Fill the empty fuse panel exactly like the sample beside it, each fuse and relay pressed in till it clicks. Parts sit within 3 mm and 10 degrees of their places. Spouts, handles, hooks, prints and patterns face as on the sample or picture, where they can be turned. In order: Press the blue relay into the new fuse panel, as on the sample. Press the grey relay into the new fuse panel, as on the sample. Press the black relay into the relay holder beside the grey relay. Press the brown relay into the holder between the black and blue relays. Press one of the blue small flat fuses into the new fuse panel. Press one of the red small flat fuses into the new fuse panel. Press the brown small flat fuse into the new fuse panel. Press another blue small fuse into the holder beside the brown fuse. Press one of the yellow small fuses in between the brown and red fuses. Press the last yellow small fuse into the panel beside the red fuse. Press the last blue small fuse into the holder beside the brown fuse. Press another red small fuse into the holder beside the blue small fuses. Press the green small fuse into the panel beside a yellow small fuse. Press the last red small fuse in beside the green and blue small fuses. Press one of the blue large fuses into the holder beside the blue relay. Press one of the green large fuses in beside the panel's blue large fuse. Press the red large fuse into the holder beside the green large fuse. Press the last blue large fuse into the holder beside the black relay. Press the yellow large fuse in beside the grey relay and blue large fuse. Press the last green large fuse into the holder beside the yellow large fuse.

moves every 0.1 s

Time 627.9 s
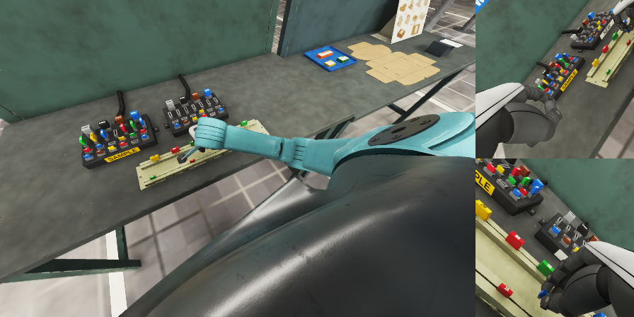C557 R466618338497600506453493588001t515540625i524555625m507556625e549597315 L393574247500600500522500402000t533422595i529390621m506460564e391534152

R477481539
R475484544e475481519
R474487546
R474489546
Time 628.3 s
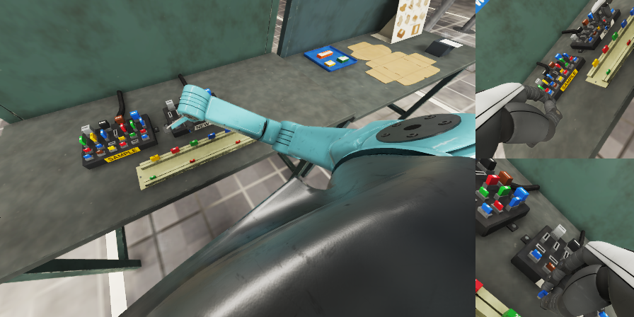C557 R455612357497600506453494588000t515540625i524555625m507555625e538590322 L393574247500600500522500402000t533422595i529390621m506460564e391534152

R474493546
R474497546
R476503542
R480509535
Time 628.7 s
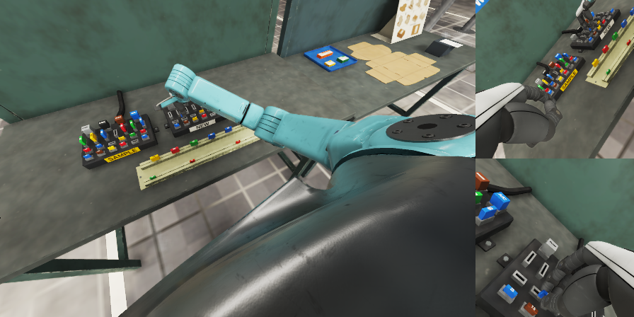C557 R444611375497600505453494588000t515540625i524555625m507555625e526581326 L393574247500600500522500402000t533422595i529390621m506460564e391534152

R488514521
R496516508
R499511502
hold
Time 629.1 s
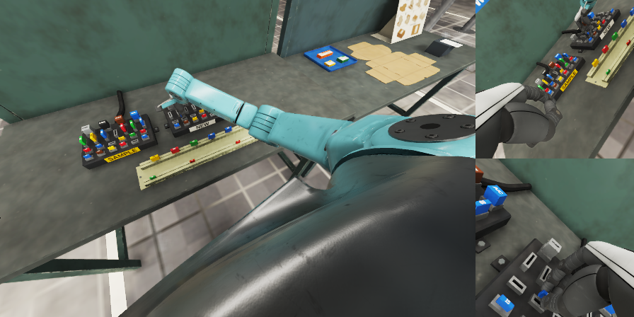C557 R442616379497600506453493588000t515540625i524555625m507555625e521580326 L393574247500600500522500402000t533422595i529390621m506460564e391534152

hold
hold
R501499499500499499500
R502499498
hold
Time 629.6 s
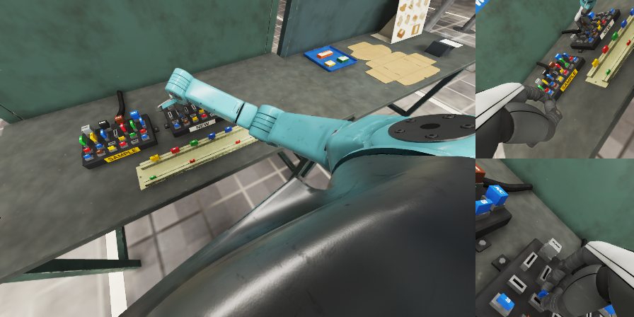C557 R442616379497600506452493587000t515540625i524555625m507555625e522580326 L393574247500600500522500402000t533422595i529390621m506460564e391534152

hold
hold
R500500500500500499500
hold
R499501499
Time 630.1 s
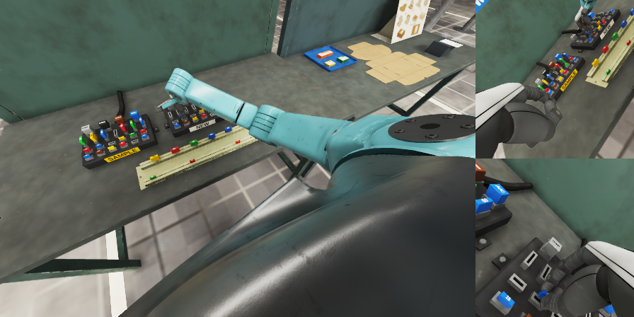C557 R442616379498600506452494587000t515540625i524555625m507555625e522580326 L393574247500600500522500402000t533422595i529390621m506460564e391534152

R499503500
R500505500
R501505500
hold
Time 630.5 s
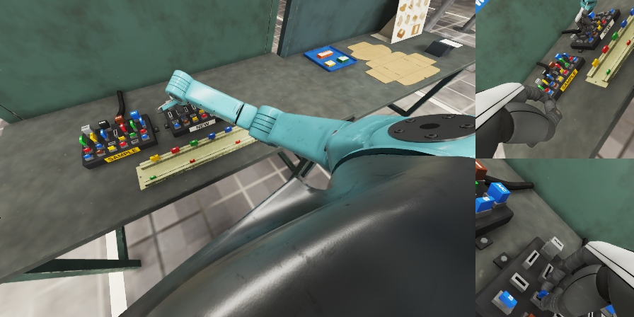C557 R442617379498600506452493587000t515540625i524555625m507555625e522580325 L393574247500600500522500402000t533422595i529390621m506460564e391534152

R501503500
hold
hold
Rt502518493i498493497m499491496
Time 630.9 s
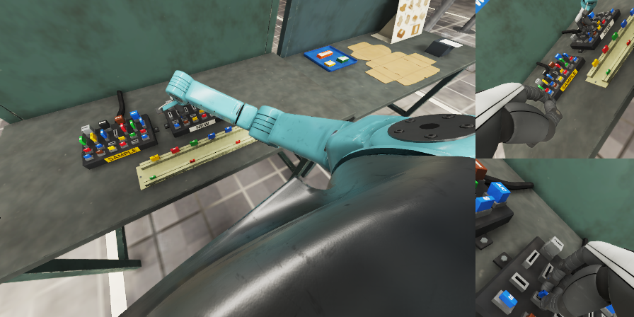C557 R442617379498600506452493587000t515540625i524555625m507555625e522580325 L393574247500600500522500402000t533422595i529390621m506460564e391534152

R502504500t504528487i497488495m498486493
R502507500t505533483i496485493m498484491
R503511499m498483491
R503514499i497484493
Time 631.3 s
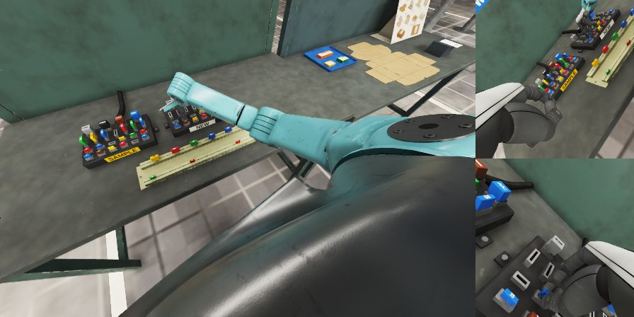C557 R442618379497600507452493587000t515541624i522556625m507555625e522581325 L393574247500600500522500402000t533422595i529390621m506460564e391534152

R503516499t504532484
R503516499
Rt504533483m495485492
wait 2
R503508499t502518493i499492497m497492496
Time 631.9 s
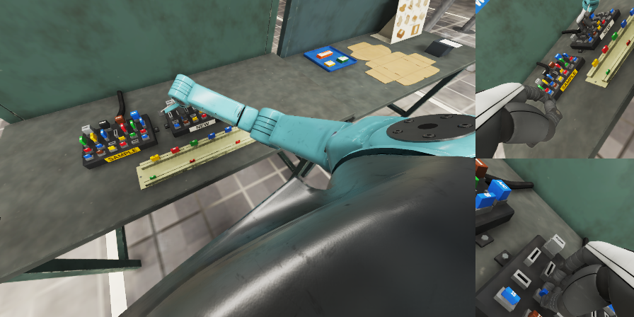C557 R442619379497600507452492587000t516541624i522555625m509555625e522581325 L393574247500600500522500402000t533422595i529390621m506460564e391535152

R503504499t500499500i500499500m500499500
R503502499i500501500m501500500
R502499499t500498500i499501500m501501500
R502492498t499498499i499501499m500501499
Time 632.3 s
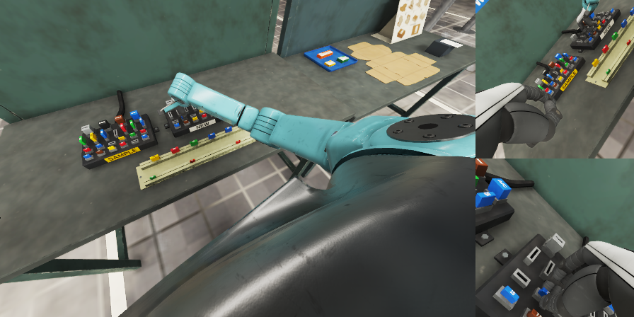C557 R443619379498600506452493587004t516539625i523558626m510557626e523581325 L393574247500600500522500402000t533422595i529390621m506460564e391534152

R502484496t499497500i499501499m500501499e503495505
R505482484t499493500i500505499m499504499e509500504
R510486471i501505500m498504500
R514495460i501503501
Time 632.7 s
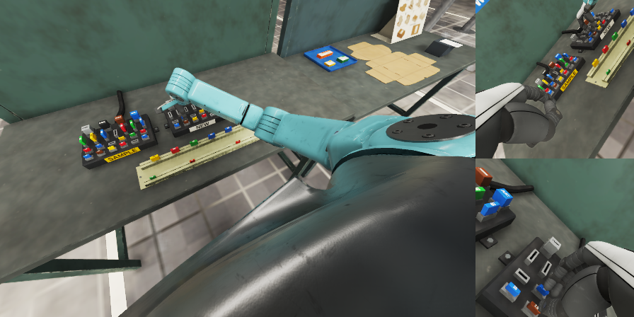C557 R445612372498600506452493587014t515534624i523562625m509562625e526582326 L393574247500600500522500402000t533422595i529390621m506460564e391534152

R515501454i501499501m499500500
R516507450m498500500
R516509450
R516511451500501500500
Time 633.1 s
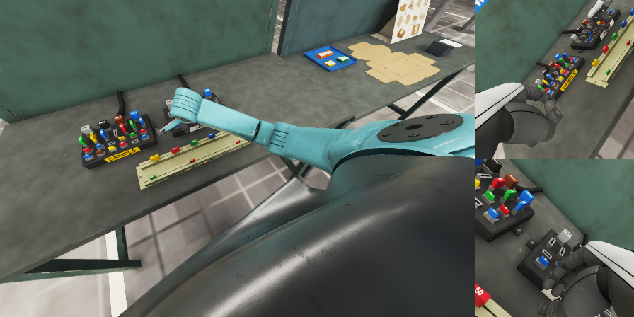C557 R452614352498600507452493587015t515532624i524561626m507562625e535591321 L393574247500600500522500402000t533422595i529390621m506460564e391534152

R516512452e516517485
R515512456499500501500e515514486
R512511462e511512486
R509508472e507509489
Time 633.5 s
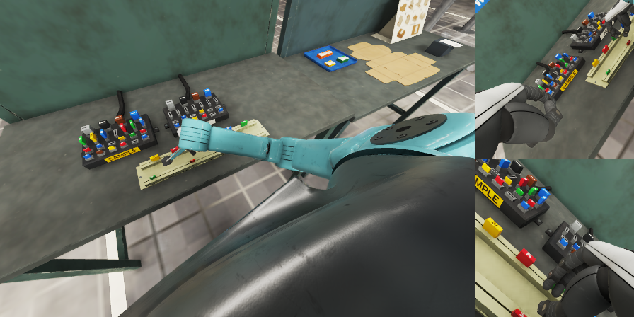C557 R458618335496600506452493588015t515532624i524561626m506562625e541597314 L393574247500600500522500402000t533422595i529390621m506460564e391534152

R506506481
R503503491
hold
hold
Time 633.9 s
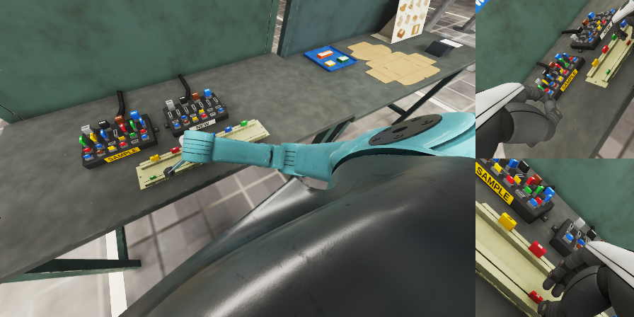C557 R460620328497600506452493588015t515532624i524561626m506562625e542599312 L393574247500600500522500402000t533422595i529390621m506460564e391534152

hold
hold
R497503499
R495506498
R495508499
